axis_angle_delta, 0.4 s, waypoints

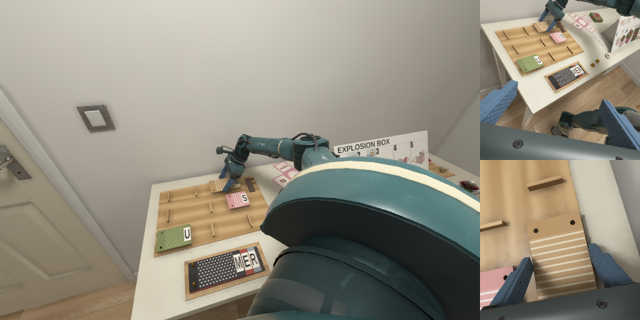R 509 -505 24, 29 40 -87, 81 -59 0, 76. L 345 49 337, 3 -79 -61, -98 -15 14, 110. Base. Camera 83 -70 570, 50 -65 -57, -79 -61 0

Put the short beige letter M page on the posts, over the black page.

right position: -0.1 0.2 1.4; rotation: -0.39 0.83 -0.40 0.1; gripper: 6.9
left position: 0.0 0.0 0.0
base: 0.0 0.0 0.0
